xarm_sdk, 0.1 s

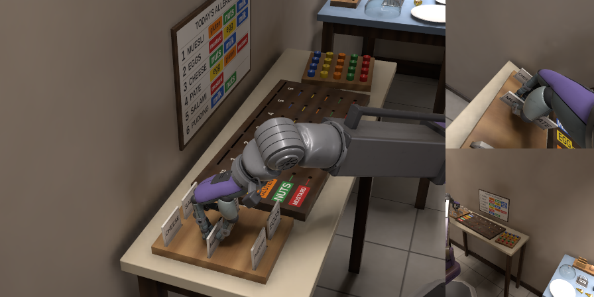R 609 517 49, 0 1 -100, 100 0 0, 6, tips 15 36 122, 24 59 122, 6 56 123, -9 31 78, -18 32 70. Base. Camera 278 1260 742, 32 -78 -54, -93 -37 -2
arm.set_servo_cartesian([608.6, 516.5, 49.5, -179.9, -0.3, 90.0])
arm.set_gripper_position(58)
arm.move_thumb(15.2, 36.0, 121.9)
arm.move_index(23.8, 59.2, 122.2)
arm.move_middle(5.9, 55.5, 123.1)
arm.move_ring(-8.7, 31.2, 77.9)
arm.move_little(-18.4, 32.2, 70.2)
base.move(0.0, 0.0, 0.0)

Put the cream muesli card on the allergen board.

arm.set_servo_cartesian([608.6, 516.6, 49.8, -179.9, -0.3, 90.0])
arm.set_gripper_position(0)
arm.move_thumb(15.2, 40.0, 121.9)
arm.move_index(23.8, 55.2, 121.2)
arm.move_middle(5.9, 52.0, 123.1)
arm.move_ring(-8.8, 31.1, 77.7)
arm.move_little(-18.1, 32.5, 70.5)
base.move(0.0, -0.3, 0.0)
